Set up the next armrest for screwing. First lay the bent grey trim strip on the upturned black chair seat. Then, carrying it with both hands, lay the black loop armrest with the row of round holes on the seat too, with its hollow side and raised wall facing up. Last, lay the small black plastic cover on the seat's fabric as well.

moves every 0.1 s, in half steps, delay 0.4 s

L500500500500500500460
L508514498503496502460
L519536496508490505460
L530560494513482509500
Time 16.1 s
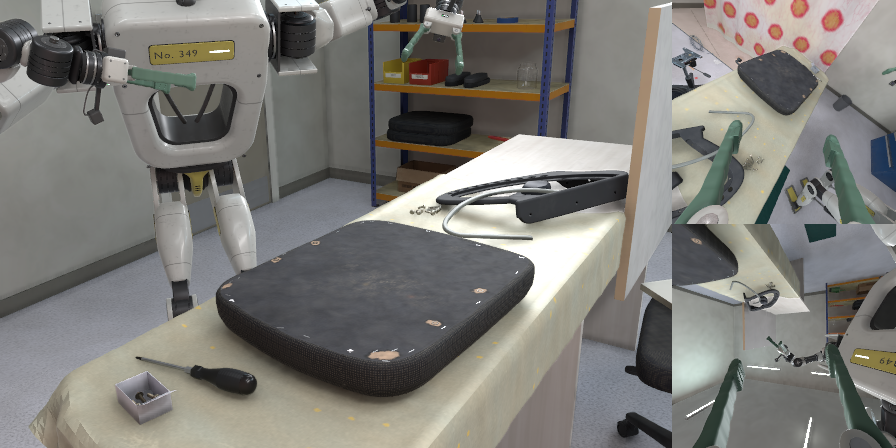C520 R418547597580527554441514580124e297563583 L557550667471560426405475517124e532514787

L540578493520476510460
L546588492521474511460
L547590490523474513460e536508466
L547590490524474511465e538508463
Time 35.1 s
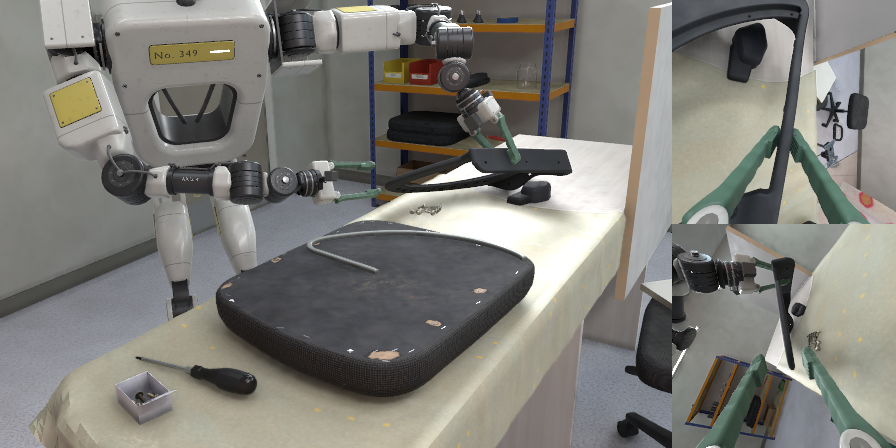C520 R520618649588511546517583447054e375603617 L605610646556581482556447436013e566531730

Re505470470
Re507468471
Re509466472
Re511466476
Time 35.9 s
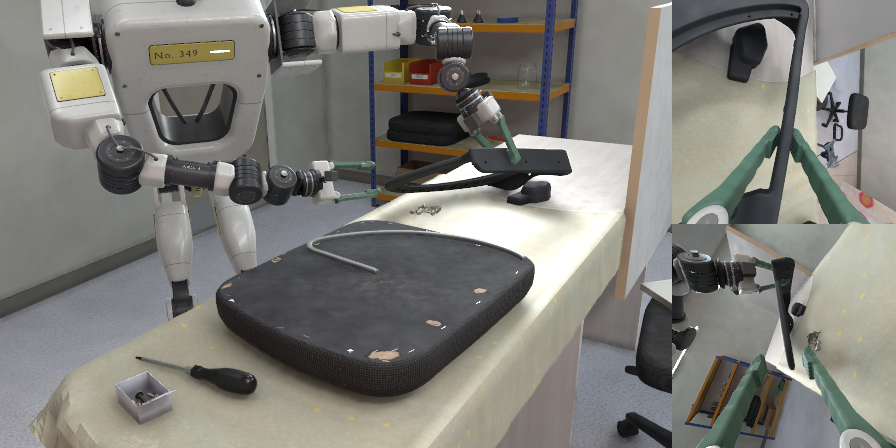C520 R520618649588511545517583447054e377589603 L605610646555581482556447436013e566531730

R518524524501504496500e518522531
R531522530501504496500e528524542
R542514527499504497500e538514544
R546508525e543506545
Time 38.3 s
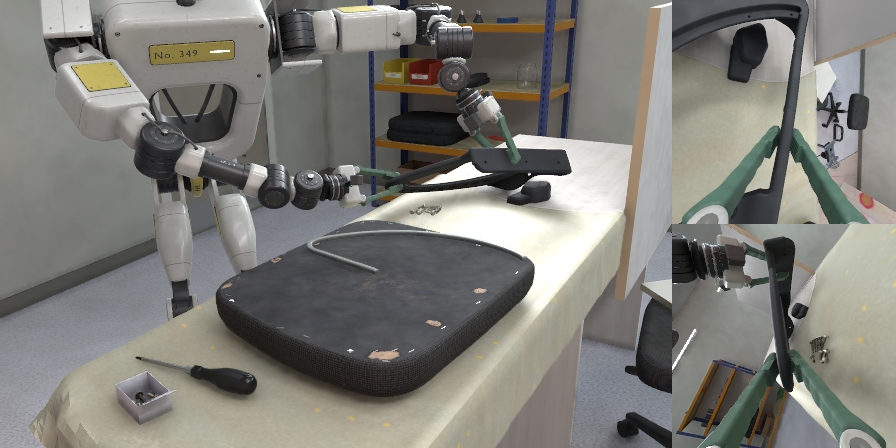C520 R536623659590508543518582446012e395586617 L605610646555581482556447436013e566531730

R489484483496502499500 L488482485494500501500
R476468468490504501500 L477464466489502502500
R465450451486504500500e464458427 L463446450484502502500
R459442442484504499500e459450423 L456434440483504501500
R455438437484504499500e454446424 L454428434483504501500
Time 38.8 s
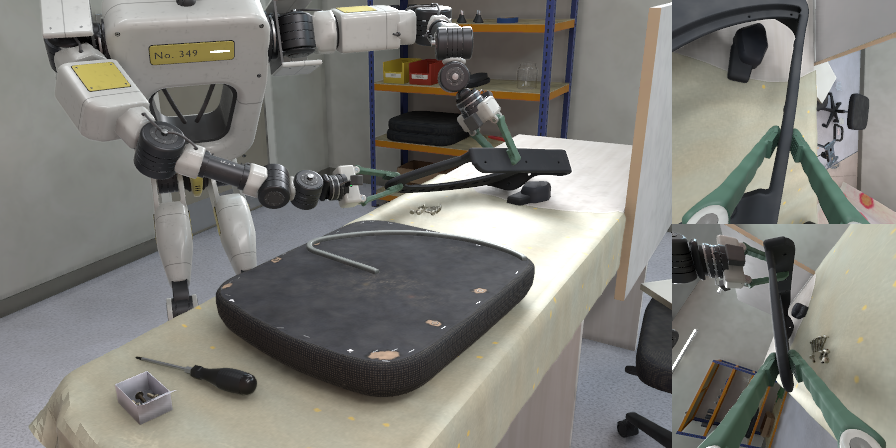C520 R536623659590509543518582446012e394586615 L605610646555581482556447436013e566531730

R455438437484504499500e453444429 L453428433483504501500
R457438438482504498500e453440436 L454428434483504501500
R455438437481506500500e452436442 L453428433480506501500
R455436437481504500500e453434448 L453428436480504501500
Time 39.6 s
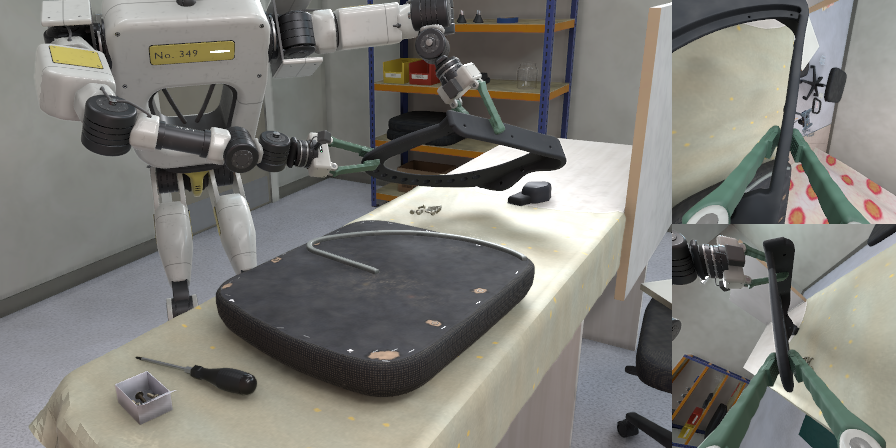C520 R518598634593521531511564424012e374559585 L586583620551573456554432450013e566524722

R448452430478506500500e439442472 L447442427477506502500
R447458427477506499500e440444478 L445448423476506501500
R446466422476506501500e440450482 L443454422476506501500
R443476420474506500500e433458485 L441464418473506501500
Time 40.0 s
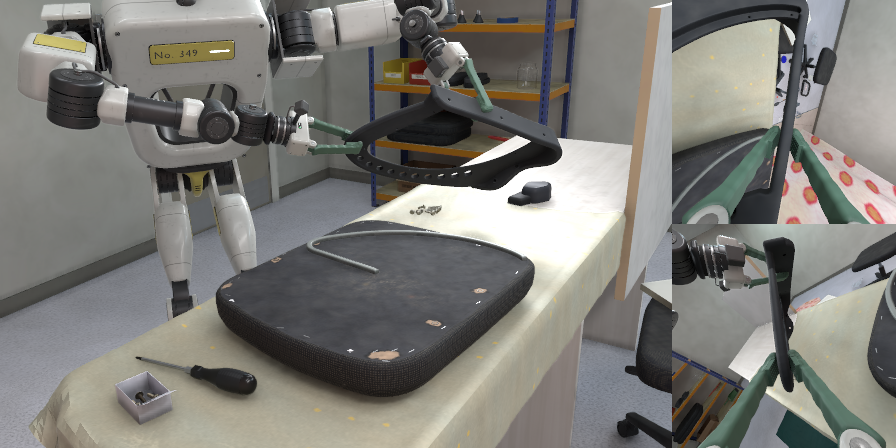C520 R508585619594526523507550414012e362544576 L576568605549565442552425459013e566519715

R441484418474506500500e436464489 L439472417473508501500
R442490417474506500500e438472493 L439478417473508501500
R442496417473508501500e438478496 L439482417471508500500
R441498414473508501500e442484498 L438486416471508500500
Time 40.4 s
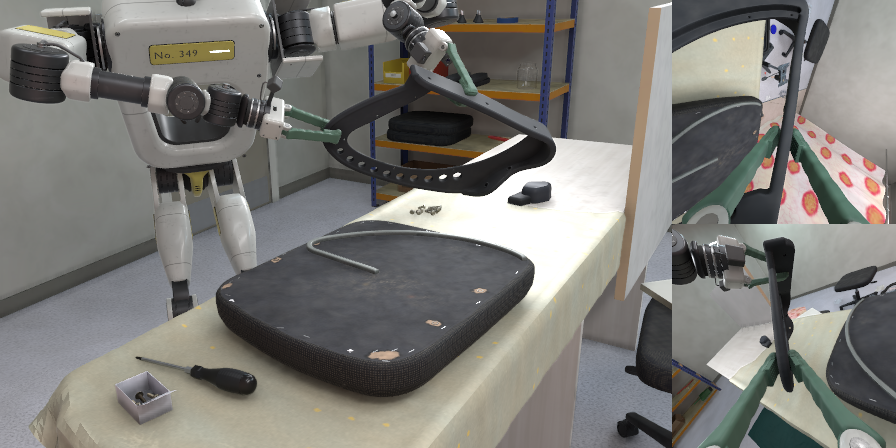C520 R496577602594531513502533406012e349532572 L563557588544554428551419471013e565516705

R441502414473506501500e441486499 L438490419473508501500
R445502419474506500500e447492501 L440490423473508501500
R449502424476508501500e453494503 L444490428473508501500e492542457
R453504429478508500500e456498502 L448494433476506501500e490558453
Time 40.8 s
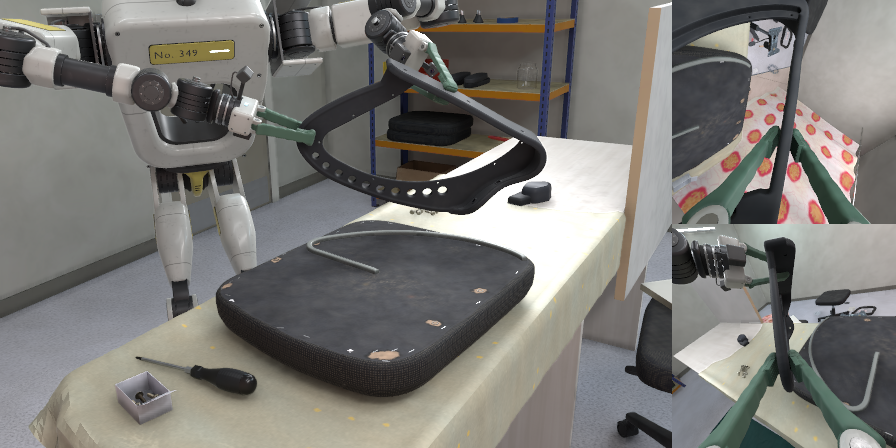C520 R482575583594533500496512401012e335526571 L549553569539537416551415486013e564518695

R457502431478506500500e462498504 L453494436477506502500e487554451
R457504431478506500500e465502503 L455496437477506502500e479538444
R457504431478506500500e466506504 L453496436477506502500e473524435
R455506430478506500500e468510505 L453496436477506502500e467522426
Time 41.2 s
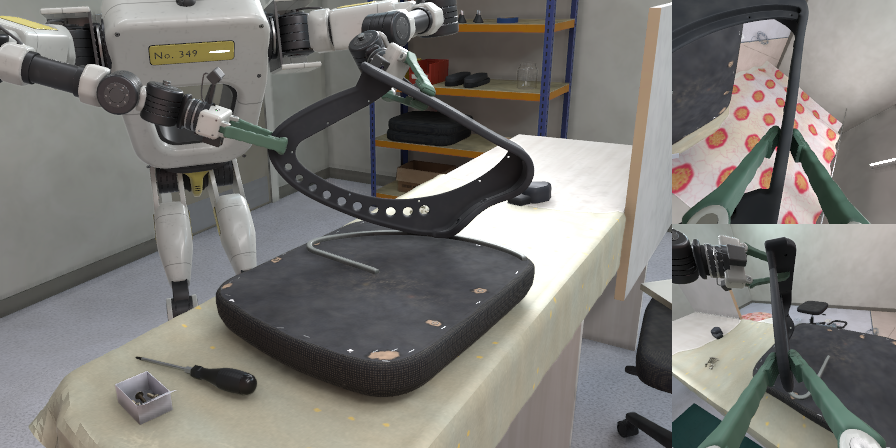C520 R470575565594534489491491401012e323524572 L537552552534520408552414501013e562527684

R452506423477506499500e468510505 L448496433476506501500e457524419
R448508416474508500500e468512505 L445498426473506501500e443528408
R446508410474510500500e470514506 L443500420473506501500e433534406
R445508409474510500500e473516504 L444500418473506501500e425542410
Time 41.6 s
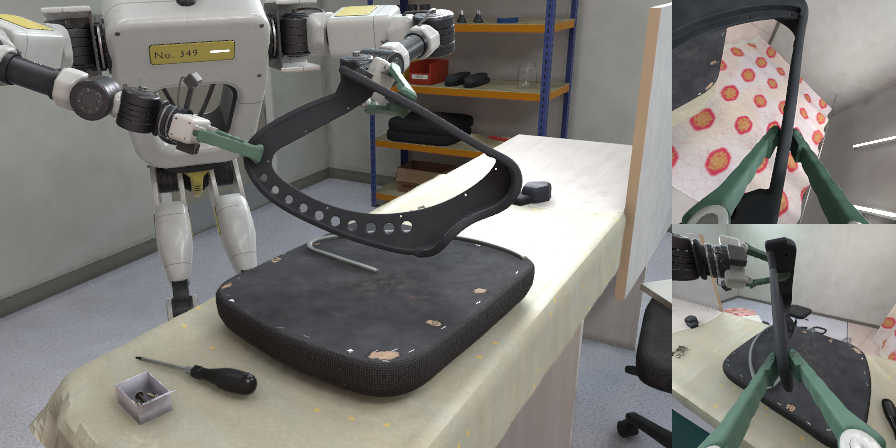C520 R460576550592532479487475404012e316524573 L527551538529504404553416513013e556533670

R445510412474510500500e478518505 L444500421473506501500e417548415
R449510414474510500500 L447502425473506501500e410550422
R459516428478508500500 L455510437478506500500e416550438
R467528448484508502500 L467524455484504502500e429550459
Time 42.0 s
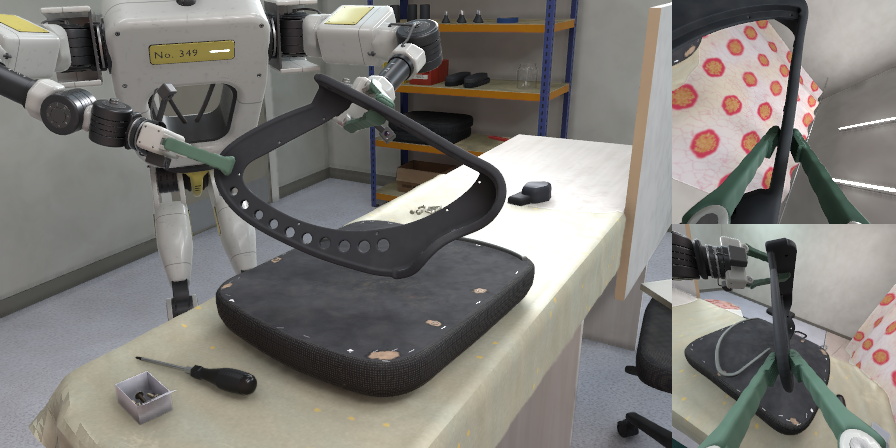C520 R449577531591527469483456412012e309527574 L515551521525485404555421527013e542541650

R482536469492506502500 L481534474490502501500e447542475
R493542486 L492540490e465536487
R499542494 L497540498e477532495
R499540497499504502500 L499538502e482526495
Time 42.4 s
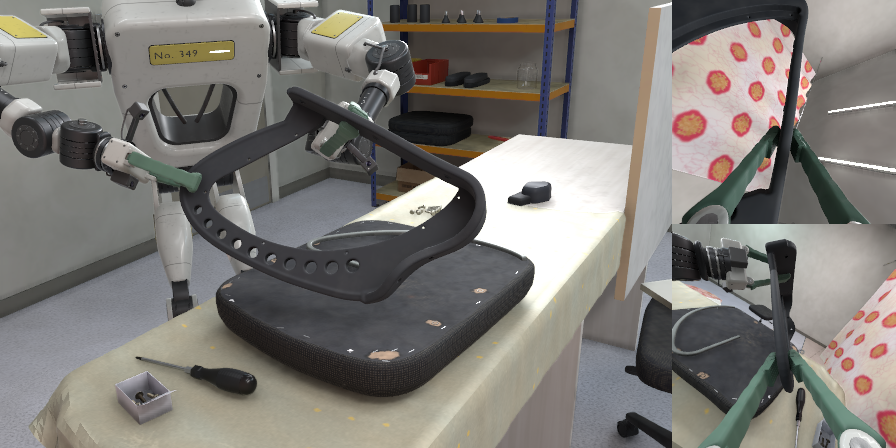C520 R438581514590521461480441422012e307532575 L504553505520468408557427538013e524552636

R500530500 L499528502
hold
hold
L500500500500500500537
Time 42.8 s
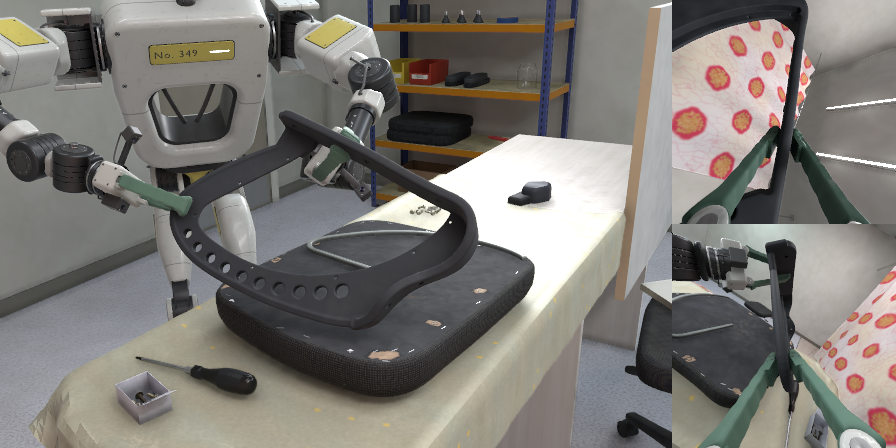C520 R436590511589520459479439424012e308538574 L502562503520465408558428540013e518559635

L499502502
hold
hold
R500500500503502499500
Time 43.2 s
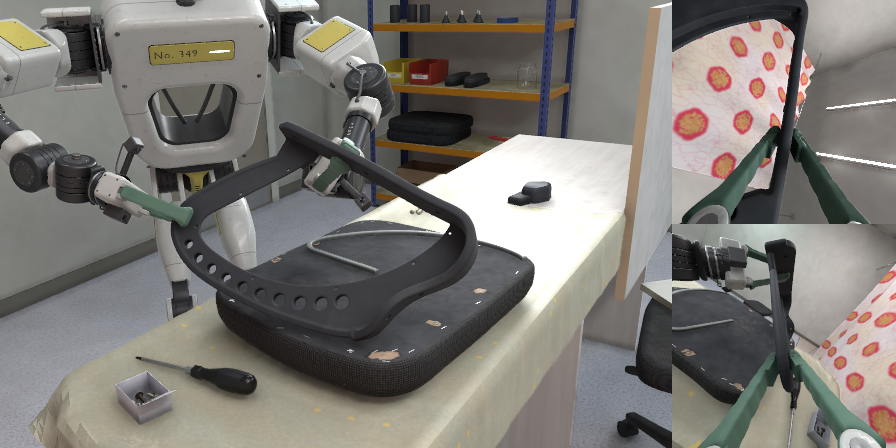C520 R436592511589520459479438425012e309539574 L502565503520465409558429540013e517560634

hold
R498500499504502501500
R499500497 L498506513
L493514536
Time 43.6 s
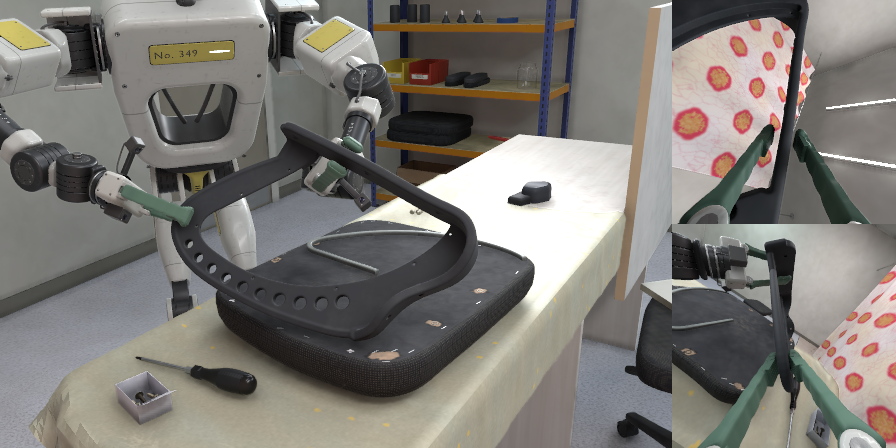C520 R436592511589520458479437425012e309539574 L502565503520464409558429540045e517560634

L489524560
L489532579500502500500e536506526
R501506506499502502500 L504536589505502496500e554508542
R505512515491502503500 L526532589513500492540e573512564
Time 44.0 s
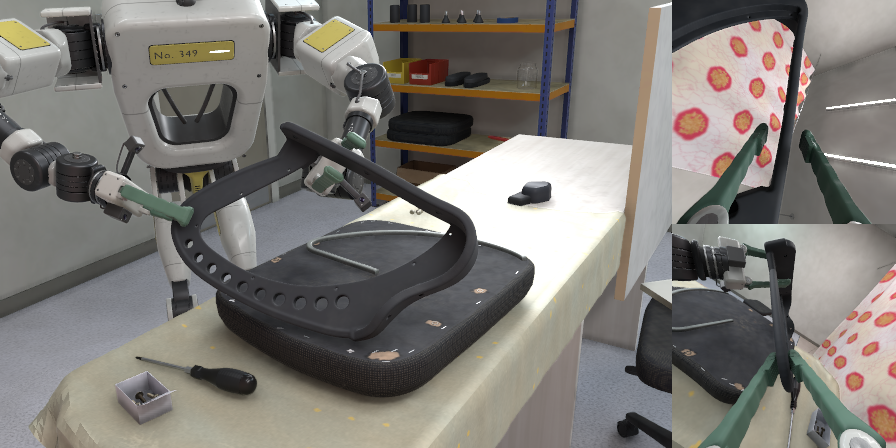C520 R436592511589520458479438424012e309539574 L502566505520465409557428540050e519561636

R507520522481502507500 L548528584516500487540
R509526527476502508500 L562526577520502484540
R509532527474502507500 L568526571523502484540
R507534526474502507500e507544504 L570526572524502482540e576448581
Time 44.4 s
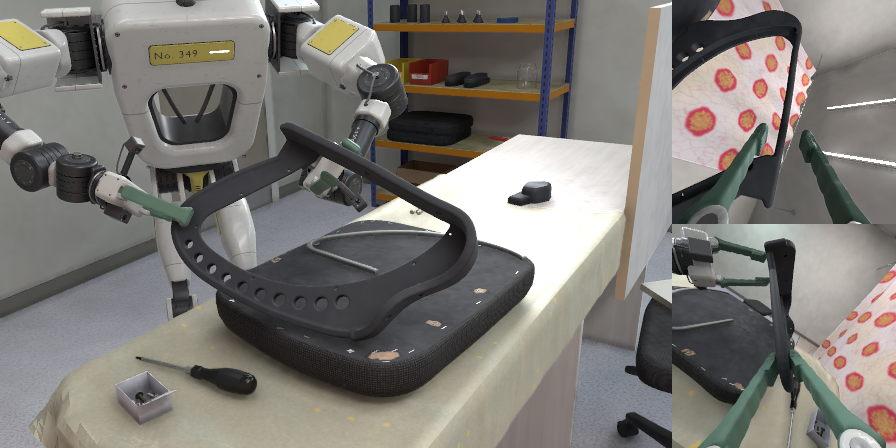C520 R437593512589520458479436426012e309540574 L501573523518468407556426536050e531563646

R508534524474502507500e506548506 L570528572524502482537e570456594
R506536523474502507500e514542504 L570526572525502483500e564466604
R507538522474500507500 L570526572525500483500e555460605
R506538520475500505500 L570524572524502485500
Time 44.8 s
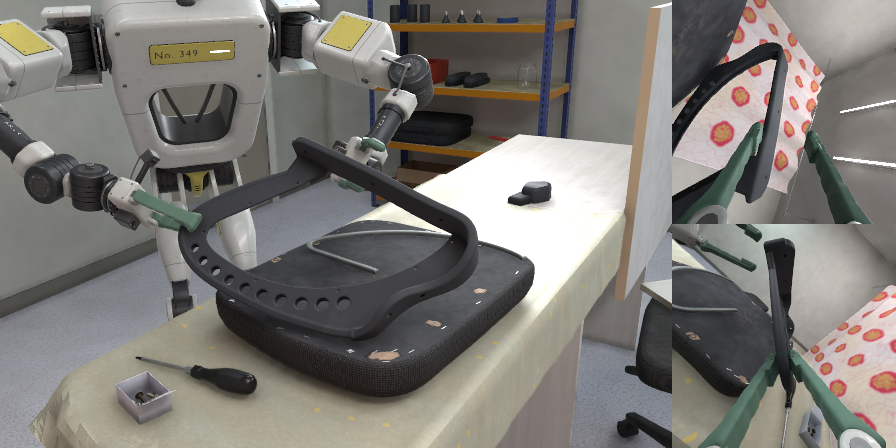C520 R438600518587516454483421442012e311546574 L515579539515482403547415523080e549554663

R505540518476500504500e513558513 L570526572524502485500e538468611
R505542515476500504500e511562517 L570526572525502483500
R503540514478500505500 L569524574525502483500
R503534509481500504500 L569526574527502484500
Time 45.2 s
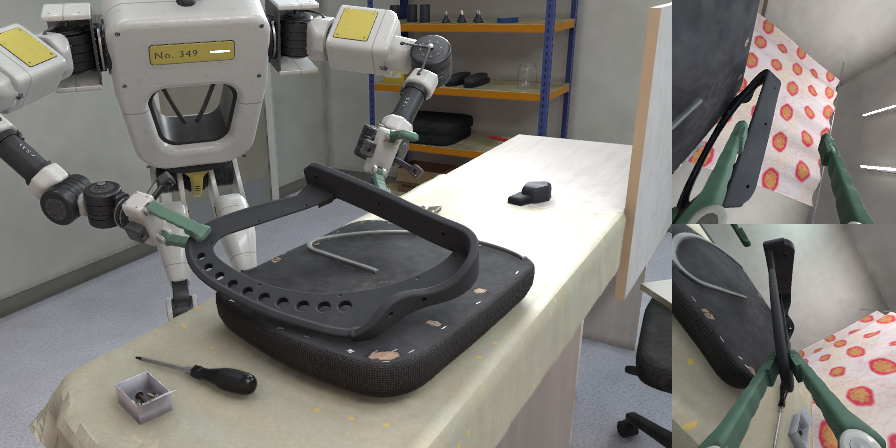C520 R440608523586511450490408462012e315555575 L530585555513498401535407506110e562546686

R501530506483500503500 L568528575527502484500
R501526506487500501500 L565526576527502484500
R501522503490500501500e504530512 L564524578529500485500
R501518503493500500532e501530513 L563524579529500485500
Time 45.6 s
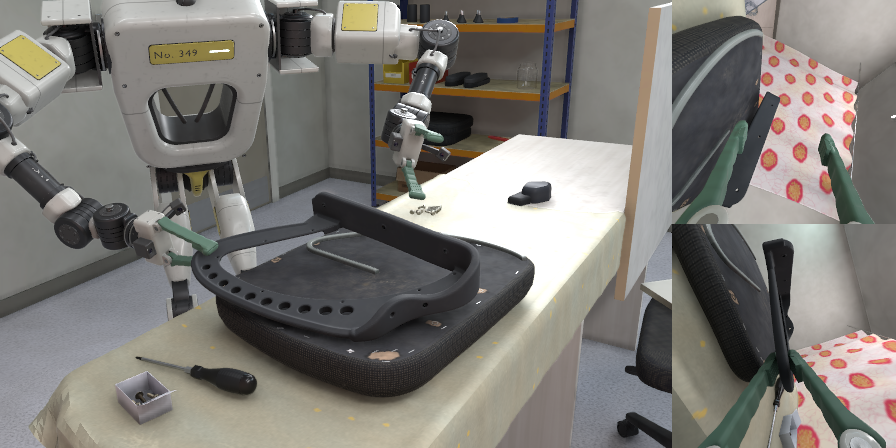C520 R441617526586505449495402482012e319566578 L546590572513515402523404488110e567539709

R501512503492500502500e499520509 L563524579529502485500
L563526582530502486500
L562526584530500486500
R498500499 L560526584530500486500
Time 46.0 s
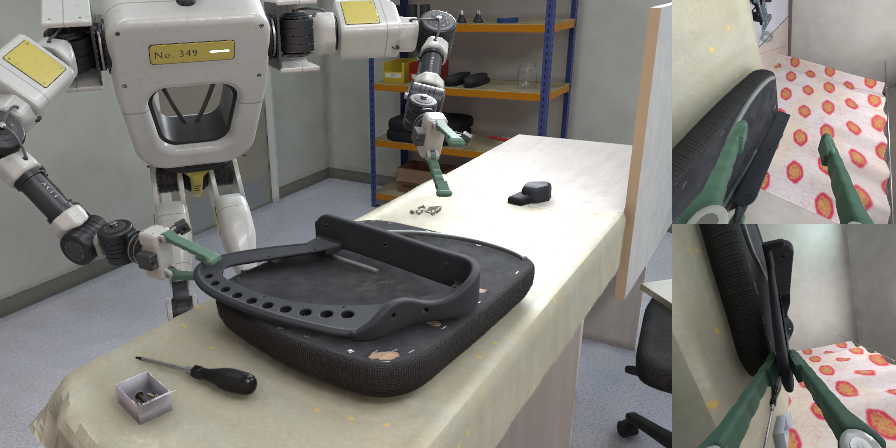C520 R441623527586501449499400495012e321573581 L560596589516534407512406468110e566536730

L557526585533502486500
L557524585535502487500
R488500507 L556524587534500489500e486504532
R470500516 L555524588532500487500e486508525
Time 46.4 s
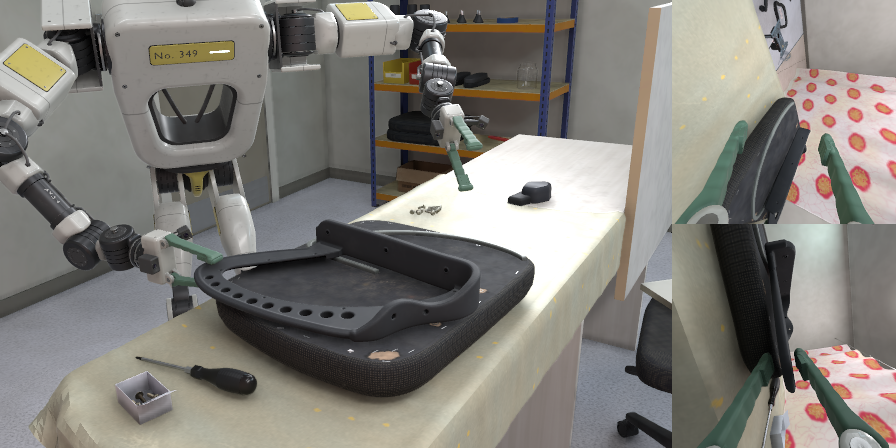C520 R441624527586500449499400498044e321574581 L574601607519551416501414448110e562536746

R451496528 L555522588533500486500e491504518
R438488536 L555522588533500486500e493498510
R434472538 L556524587535500487500e498498506
R437456538e419470511 L555524588535500487500
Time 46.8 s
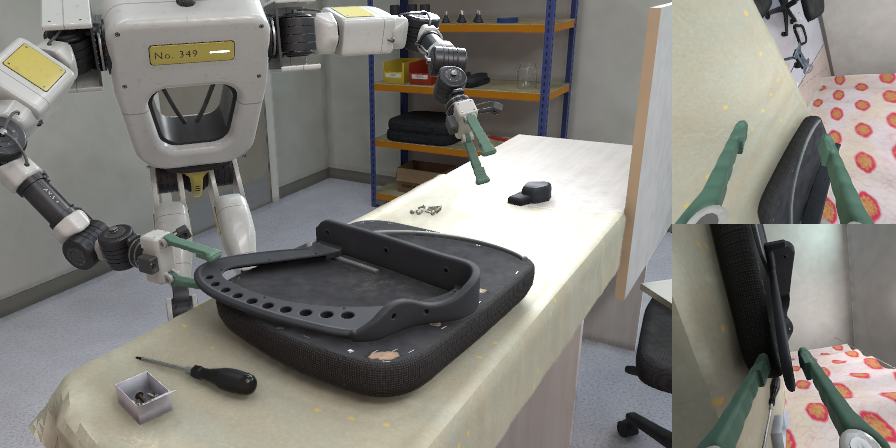C520 R439624528586500448499400498044e318573581 L587607626524568431493430429110e558537754

R448442533e417470517 L557522588533500486500
R455440528 L556522589533500486500
R464450522 L555522588533500486500
R474464514 L556522587535500487500
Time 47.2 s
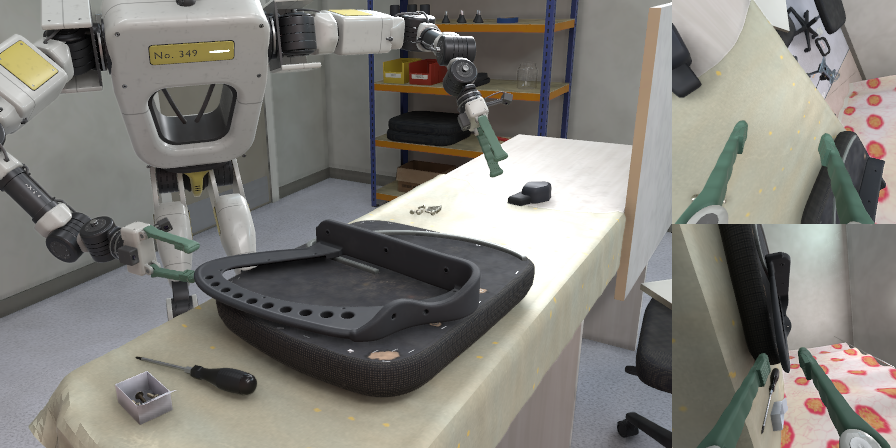C520 R426619536585501448499400497044e302568583 L599612646532580449486451414110e557537757

R486480507 L555520584533500486500
L551520579530500486500
L541516565525500490500e503502495
L530510549519498493500
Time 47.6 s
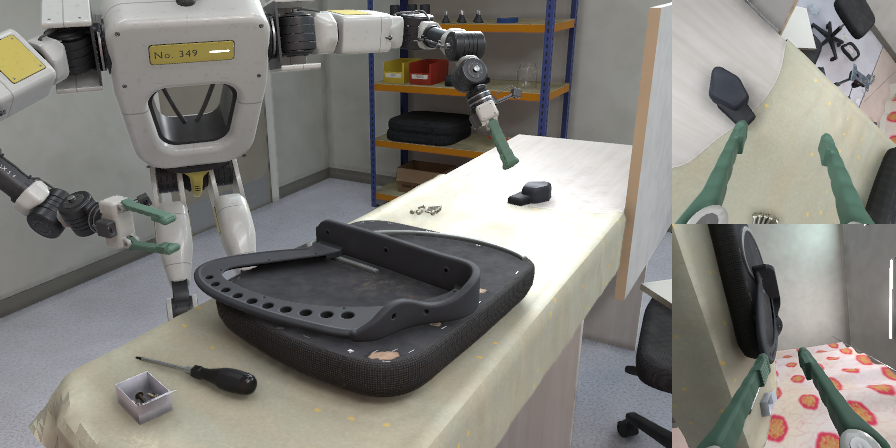C520 R416608542585501448499400497044e290562586 L611617666540586469481474405110e557535758

L519504526512498493500
R500498500 L505504510
L501502503
R500500500
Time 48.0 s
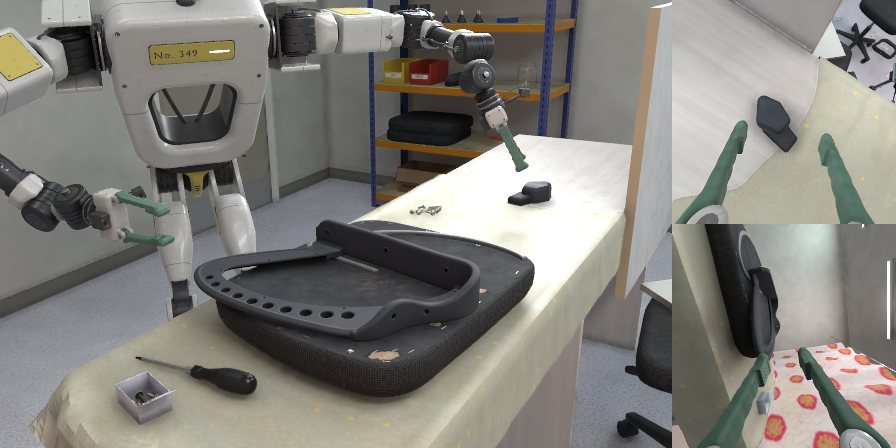C520 R415606542586501448499400498044e289561586 L622620682547587487480496402110e557535757

hold
L506510499
L515528495
L523544494
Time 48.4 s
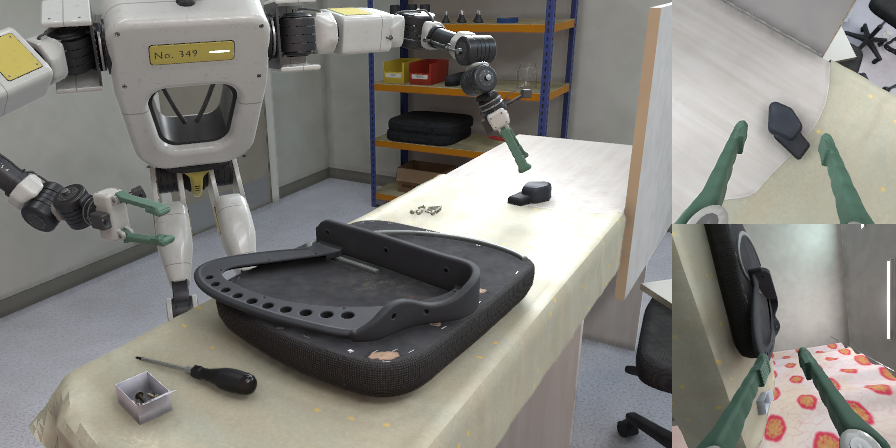C520 R415606542586500449499400498044e289561586 L623621684549586490480500402110e557535757

L529550493
L530550494
L526544493
L521538497
